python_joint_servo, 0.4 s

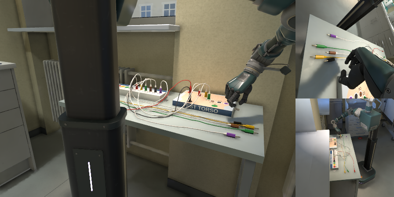R joints -40 68 17 90 -79 83 38, 249 -461 65, 18 1 -98, -54 84 -9, 10, tips 17 29 106, 17 65 108, 7 43 74, -10 40 66, -21 39 59. Torso joints 773. Base. Camera -495 -178 338, 94 10 -32, 11 -99 1
arm.servo_j([-0.696, 1.186, 0.297, 1.563, -1.379, 1.447, 0.669])
arm.gripper.move(0.010)
arm.move_thumb(0.017, 0.029, 0.106)
arm.move_index(0.017, 0.065, 0.108)
arm.move_middle(0.007, 0.043, 0.074)
arm.move_ring(-0.010, 0.040, 0.066)
arm.move_little(-0.021, 0.039, 0.059)
torso.move(0.773)
base.move(0.000, 0.000, 0.000)

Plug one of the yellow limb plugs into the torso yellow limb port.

arm.servo_j([-0.360, 1.243, -0.174, 1.431, -1.538, 1.600, 0.763])
arm.gripper.move(0.009)
arm.move_index(0.017, 0.064, 0.108)
arm.move_little(-0.022, 0.039, 0.059)
